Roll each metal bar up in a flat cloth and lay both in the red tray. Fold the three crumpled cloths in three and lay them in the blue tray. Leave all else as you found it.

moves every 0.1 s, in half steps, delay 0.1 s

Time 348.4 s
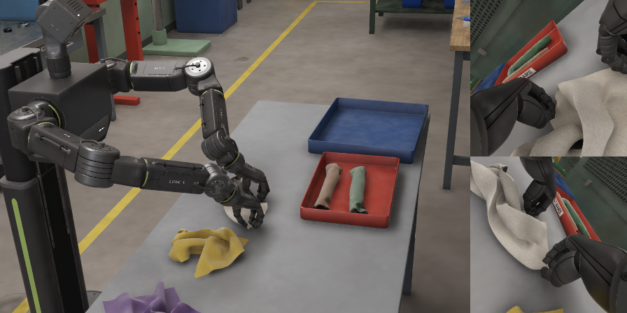C525 R496731634504600502585495553006t513534601i518551604m504554604r489551602l477553592e410662594 L502731667502600500400502496000t514461600i518453603m503450604r489450602l477449592e463658736

R496504500t501508497i500493498m500496499r500498500l500497500 Lt500498500r500503500l500503500
Rr500498500 Lt501496499i499505499m500502500
Rt501508497m500496499r500498500 Lt501495498i500505499m500502500
Rt501508497i499493498l500499500 Lt501495498r500502500l500502500
Rm500497500l500499500 Lt501494498i500506498m500502500
Rt501509497i499493498r500499500 Lt501494498m500502500
R497504501r500499500l500499500 Lt500508504i500498502m500499502r500498500l500497500
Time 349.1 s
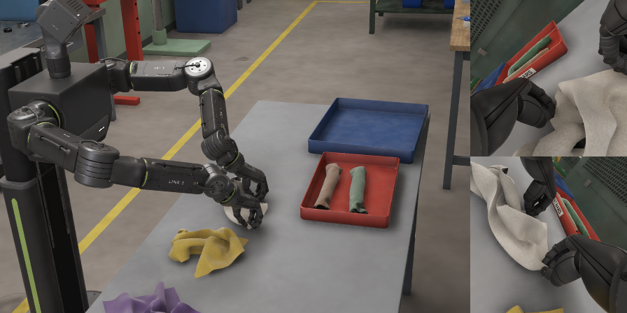C525 R495731634504600502585495553003t513535602i518550604m503551604r489548602l477549592e410663594 L502731667502600500400502496000t513460601i517454604m503453604r489455602l477453592e463658736

Ri500492498m500497499l500499500 Lt500506503i500498501m500498501r500501500l500501500
Rt502509497m500496499r500499500 Lt501498500i500502499m501500500
Rr500499500l500499500 Lt500504502i500499501m500500501r500498500l500499500
Rt502510496i499492497r500498500l500499500 Lt500499501i500502501m500503501r500504500l500505500
Rt502511496i499491497m500496499l500498500 Lr500505500l500506500
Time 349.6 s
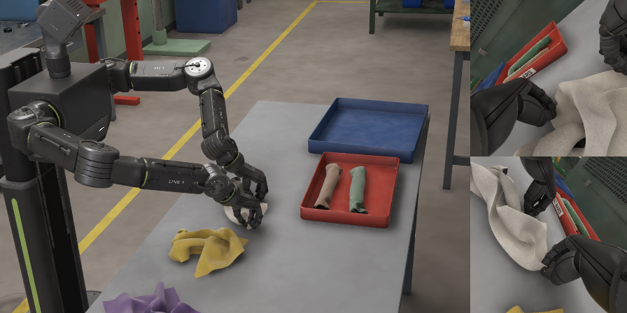C525 R495731634504600502585495553002t513535602i518549605m503550604r489546602l477548592e410663594 L502731667502600500400502496000t513465603i517454605m504453605r489454602l477453592e463658736

Lt500498501i500504500m500504500r500505500
Lt500497500i500505499m500505500r501505500l501504499
Lt500496500i500506499m500505500
Rr500499500 Lt500495500m500505500
Lt500495499i500503499m500501499
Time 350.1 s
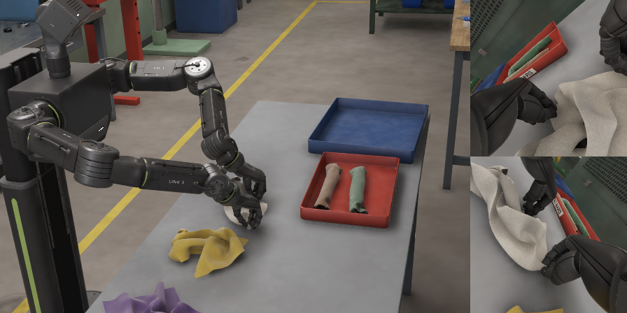C525 R495731634504600502585495553002t513535602i517549605m503550605r489545602l477546592e410663594 L502731667502600500400502496000t512464605i518456606m503459606r490462602l477460592e463658736

Lt501488496i499507497m500502498
Lt502480492i499512495m500505497
Lt503479492i499513495m501507498
hold
Lt503481492
hold
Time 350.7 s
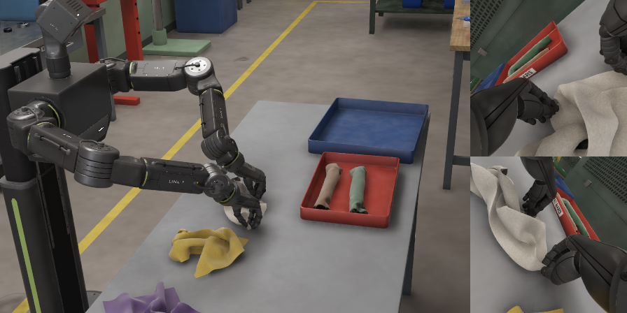C525 R495731634504600502585495553002t513535602i517549605m503550605r489544602l477546592e410663594 L502731667502600500400502496000t513458604i522461605m504461605r490462602l477460591e463658736

Rm500496499 Li495508496
hold
Ri500490497
Rt502511495
Rl500499500 Li496509496
Rt502512495m501496498
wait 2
R496498498 L499498502
R496492498e502494501 L498492504
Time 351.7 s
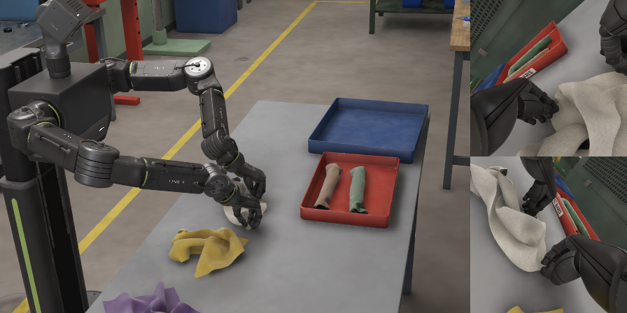C525 R495731634504600502585495553001t513534603i518548605m504549605r489544602l477545592e410662594 L502731668502600500400502496000t513457604i521460605m504462605r490462602l477460591e463658736

R497486497e500490500 L500486504
R496482498e500488500 L500482504m500505497e500494504
R494480498 L500478504e499484502
R494478498 L500478504
R496478498r500499500 L502478505
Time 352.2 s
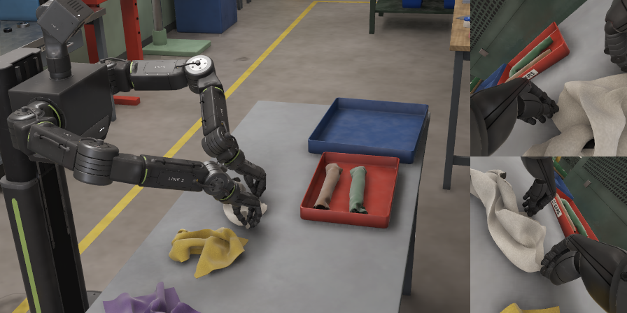C525 R495729633504600502585496553000t513535602i518547605m504547604r489544602l477545592e409660594 L502729668502600500400502496000t513457604i521460605m505461605r490462602l477460591e463656737

R496478498 L500480504t499506501i497498501m499497500r500496500l500496500
R498478499 L500480504m498497500
R496480498m500498500 L500480504t498506500i498499500
R496486498 L500484504t499505500
Li501499500
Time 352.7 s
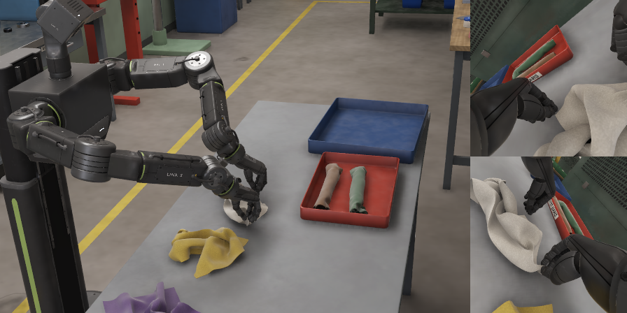C525 R495724632504600502585496553000t513535602i518547605m504546604r489543602l477545592e408658593 L503724669502600500400502496000t512459603i519458605m503460605r490459602l477457591e463653738

Rt501512495i499491497l500499500
Lt499502500i501498501
hold
Rm500499499r500499500 Lt499502500
Ri498490496 Li501499500m499498501
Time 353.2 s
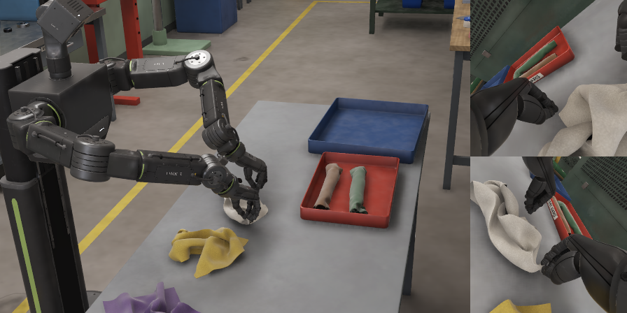C525 R495724632504600502585496553000t512537602i519548605m504545604r489543602l477544592e408658593 L503723669502600500400502496000t512460602i520459605m503460604r490458602l477456592e463653738

Rt502511496 Lt498502499
hold
Lt498501499
Lt498501500i502497501m499498502
Ri500489496l500499500 L497500497500506500500t498503501i502495502m499496502r499498500l500498500
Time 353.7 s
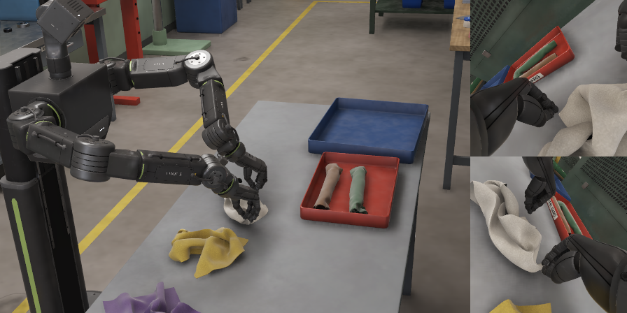C525 R495724632504600502585496553000t511538602i517549606m504544603r489542602l477544592e408658593 L503723669502600500400502496000t511460601i520461605m502460604r490458602l477456592e463653738

Rm500499500 L498502490500514500500t498506501i502493502m499495502r500497500l500497500
L497502486501518498500t498515502i502488503m499489502r499492500l500492500
L497504486501520498500t498508501i500494501m500495500r500497500l500497500
Rt502511495 L497506488501522498500t500509501i499493500m500493500r500495500l500493500
L496508489499522497500t501502500i498498499m501498499l500497500
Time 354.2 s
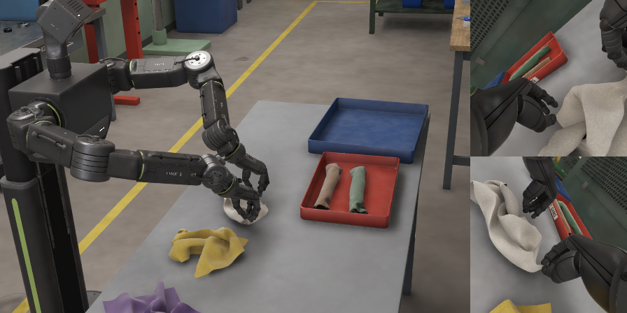C525 R495724632504600502585496553000t512538602i518548606m504544603r489542602l477543592e408658593 L503724666502600500400502506007t509471603i522451607m501452606r489453602l477451592e463653738

L497508492498522499500t501507501i499493500m501492500r500491500l500492500
L496508494498520499500t501510501i500489500m501489500r500491500l500491500
L496510494498516499500t501509501i499491500r500491500l500491500
L495512496t501506500i498494499r500493500l500494500
L497516497500506500500t501502500r500496500
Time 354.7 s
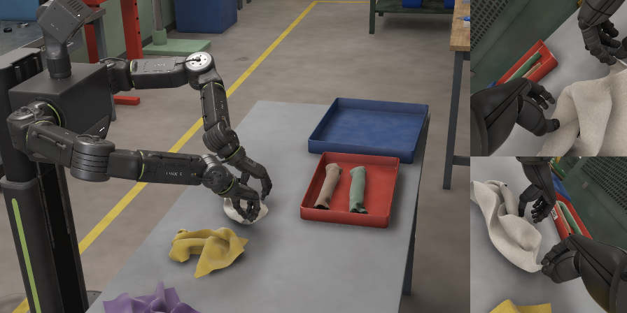C525 R495724632504600502585496553000t512538602i518548606m504544603r489542602l477543592e408658593 L503726664503600499402503520029t511481604i520440607m503440606r489442602l477439592e464655739

L496520498500506500500t501501500m501500499
L496522500
L496522500500504500500t501500501i499501500e500510491
L496516500
hold
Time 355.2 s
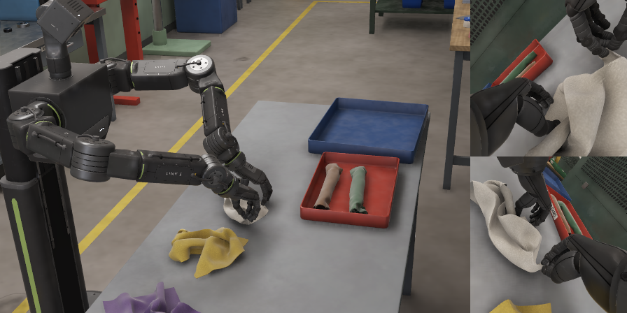C525 R495724632504600502585496553000t512538602i518548606m504544603r489542602l477543592e408658593 L502731664503600499403503523031t512483604i518439606m503439605r489439602l477438592e464657739

hold
Lt502500500
hold
Lt503500500
R499498502 Lt502498500i500503499r500504500l500504500
L499504502t502491499i500507499m500502500r500507500l500506500
Lt502484497i500510498m500504499
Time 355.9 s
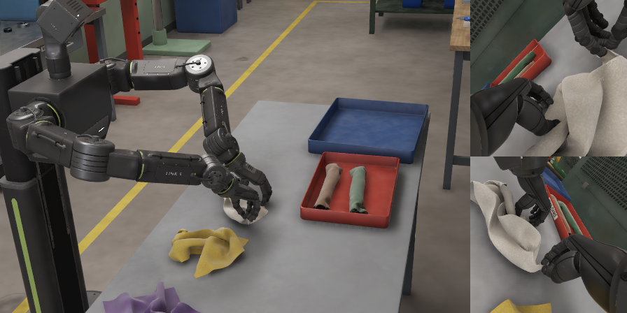C525 R495724632504600502585496553000t512538602i518548606m504544603r489542602l477543592e408658593 L502731664503600499403503524029t511481604i518441605m503439605r489441602l477439592e464657738

Lt503483496i500509498m500505499
Lt502486496i500508498m500505499r500503500l500503500
Lt501494498m500504499r500503500l500504500
Lt500501501i500501500m500502500r500504500l500504500
Lt499506502i500499501l500504500
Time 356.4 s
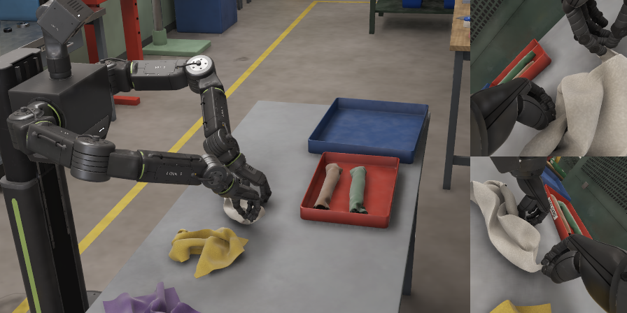C525 R495724632504600502585496553000t512538602i518548606m504544603r489542602l477543592e408658593 L502731664503600499403503524002t514463600i518453603m504446604r489448602l477446592e464657738

L499500502t499506503i500498502r500503500
Lt499506502i500497501r500501500l501500500
Lt499507503i500495502m500500501r500496500l500496500
Lt499503501i500498501m500499501r500499500l500499500
Lt500497499i500502500m500501500r500502500l500502500
